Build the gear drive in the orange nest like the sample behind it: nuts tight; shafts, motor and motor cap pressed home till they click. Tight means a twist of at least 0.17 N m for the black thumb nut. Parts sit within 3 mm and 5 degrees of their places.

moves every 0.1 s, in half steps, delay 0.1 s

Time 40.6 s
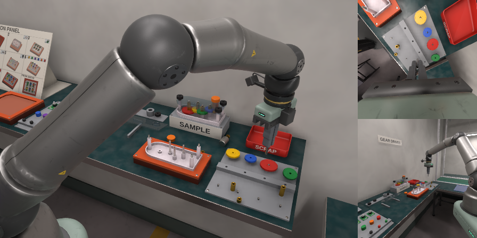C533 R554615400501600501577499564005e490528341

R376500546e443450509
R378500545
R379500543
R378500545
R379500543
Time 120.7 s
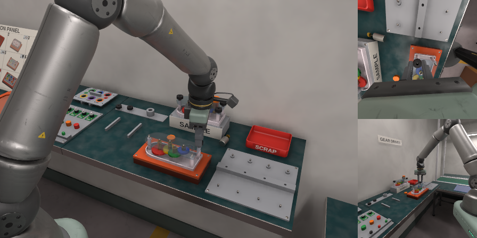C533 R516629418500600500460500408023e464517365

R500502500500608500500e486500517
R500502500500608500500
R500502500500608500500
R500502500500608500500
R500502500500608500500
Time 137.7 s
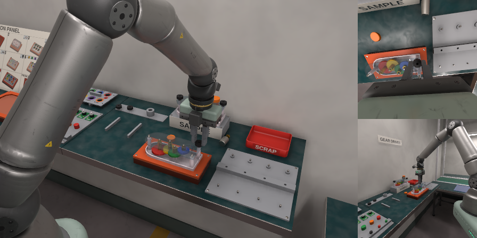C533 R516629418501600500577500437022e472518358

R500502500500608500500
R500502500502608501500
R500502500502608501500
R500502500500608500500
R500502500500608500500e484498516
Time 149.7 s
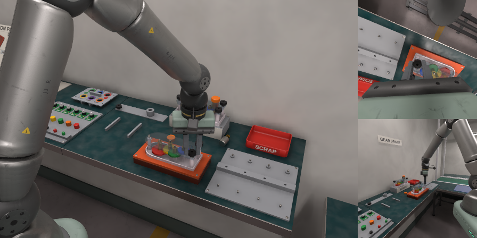C533 R511629405500600500400500499022e457512361

R500500500500458500510
R500500500500416500500e516500484
R500500500500396500500
R500500500500390500500
R499500502500388500500
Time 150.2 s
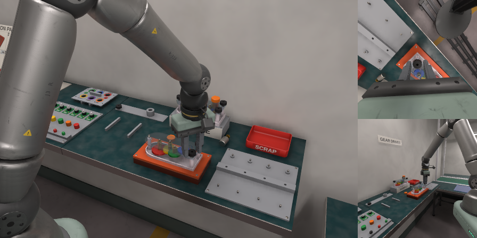C533 R511629405500600500420500440032e460512358

R500500500500386500500e518502481
R500500500500386500500
R500500500500388500500
R500500500500388500500
R501500498500386500500e520504477
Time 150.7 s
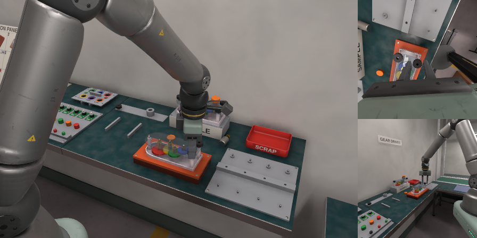C533 R511629405500600500516500401032e464513353

R500500500500386500500
R500500500500386500500
R500500500500386500500e523506477
R500500500500388500500
R500500500500388500500
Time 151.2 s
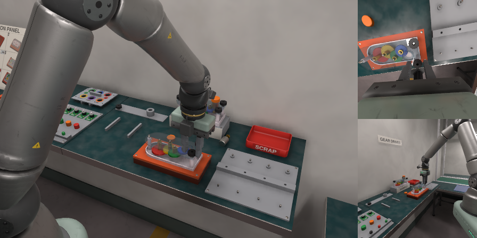C533 R511629405500600500595500469032e470514347

R500500500500386500500
R501500498500386500500e526512472
R500500500500388500500
R500500500500388500500
R500500500500388500500e530516470
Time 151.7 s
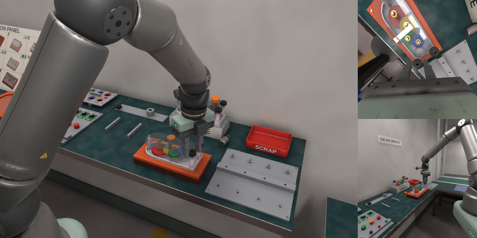C533 R511629405500600500571500570032e477517340

R500500500500388500500
R500500500500388500500
R499500502500394500500e533524469
R500500500500414500487
R501500498500484500500
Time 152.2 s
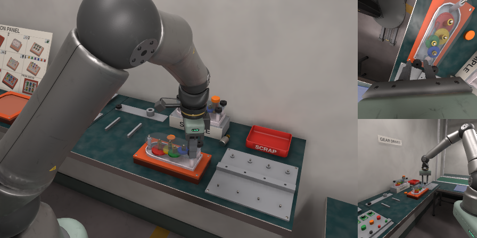C533 R510629405500600500475500597030e486523332

R500500500500558500500
R500500500500594500500
R500500500500606500500
R500500500500610500500e470482526
R500500500500610500500
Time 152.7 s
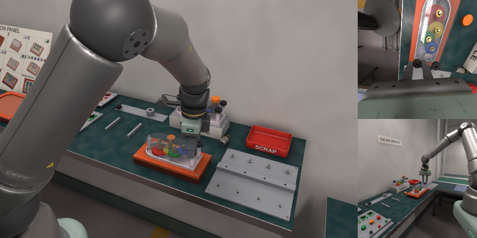C533 R511629405500600500539500592023e478518338

R500500500500608500500
R500500500500608500500
R500500500500608500500
R500502500498608499500e480490523
R500502500498608499500
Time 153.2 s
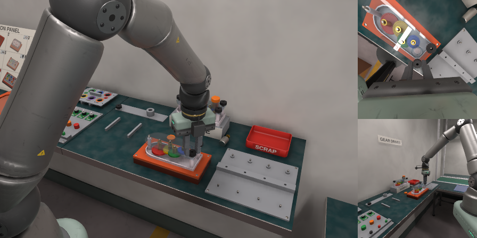C533 R511629405500600500599500512023e471515346

R500500500500608500500
R500500500500610500500
R500502500500610500500
R500502500500608500500e485496514
R500502500500608500500
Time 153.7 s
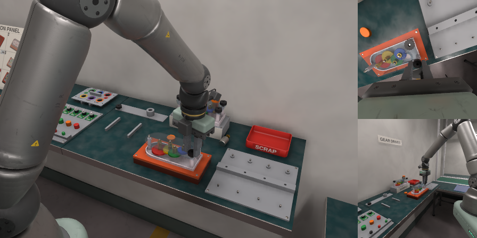C533 R511629405500600500560500420023e466513351

R500502500500610500500
R500502500500610500500
R500502500500608500500
R500502500500608500500e488498514
R500502500500608500500
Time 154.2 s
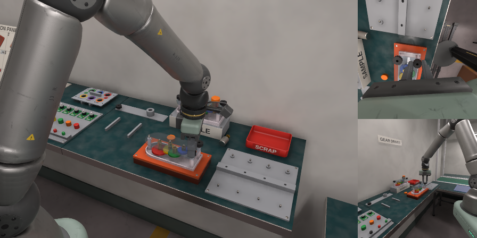C533 R511629405500600500460500408023e461512356

R500502500500608500500
R500502500500610500500
R500502500500610500500
R500502500500608500500e488500514
R500502500500606500500
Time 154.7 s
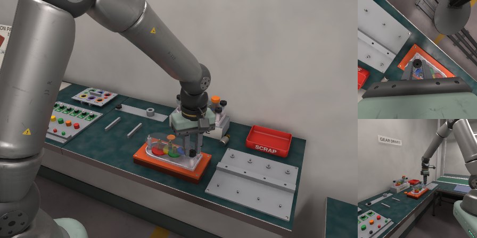C533 R511629405500600500401500489023e457512361

R500502500500602500500
R500502500500590500500
R500502500500554500500
hold
hold
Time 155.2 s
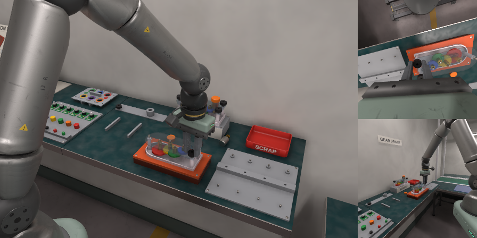C533 R511629405500600500419500559023e454512364

hold
R500502500500460500510
R500502500500420500500e516500484
R500500500500402500500
R500498500500394500500
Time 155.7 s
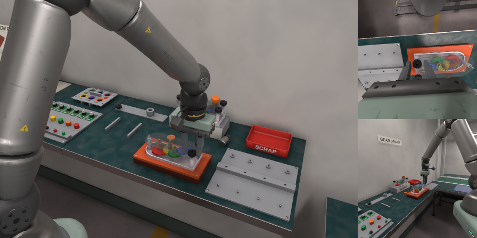C533 R511629405500600500403500524033e456512362

R500500500500392500500
R500500500500392500500
R500500500500392500500e516500480
R500500500500392500500
R500500500500394500500
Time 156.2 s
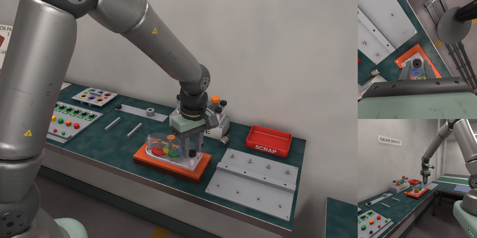C533 R510629405500600500430500428033e460512357

R499500502500392500500
R500500500500392500500e519502479
R501500498500394500500
R501500498500392500500
R500500500500392500500
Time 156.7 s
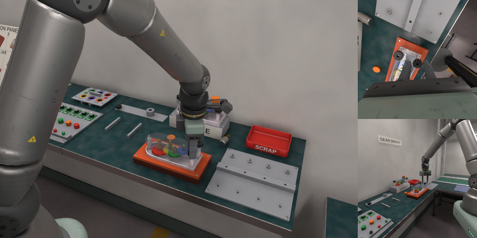C533 R511629405500600500526500403033e465513352

R500498500500394500500
R500498500500394500500e522506479
R500500500500392500500
R500502500500392500500
R500500500500392500500
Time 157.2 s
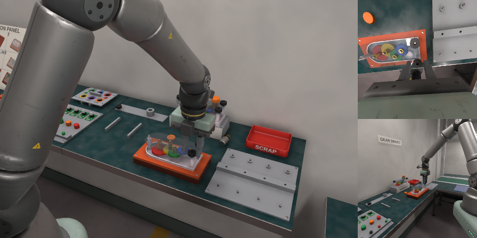C533 R511629405500600500596500474033e470514347

R500500500500392500500e524510475
R500500500500394500500
R500500500500394500500
R500500500500392500500e528514473
R500500500500392500500
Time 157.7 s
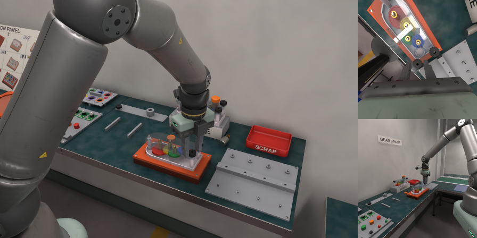C533 R510629405500600500572500570033e477517340

R500500500500394500500
R500500500500394500500e533520469
R500500500500400500500
R501500498500418500486
R499500502500486500500
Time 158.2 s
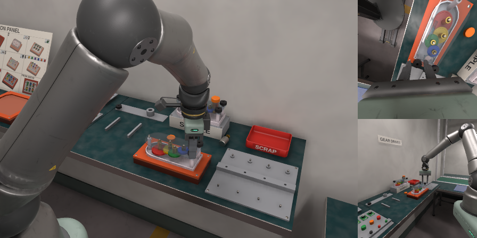C533 R511629405500600500481500598032e485523333

R500502500500560500500
R500502500500596500500
R500502500500606500500e471482524
R500502500500608500500
R500502500500610500500
